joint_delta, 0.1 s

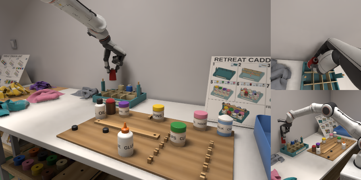R joints 2 50 57 -21 40 25, 913 -22 176, 9 18 -98, 89 -45 0, 18, tips 22 38 177, 22 91 178, 10 64 88, -14 60 80, -31 60 72. Torso joints 511. Base. Camera -17 -573 298, 89 38 -23, 39 -92 -1

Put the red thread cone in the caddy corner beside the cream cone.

R500518517500459525485t501519495i503481495m500500500r500500500l501500500 B500500500
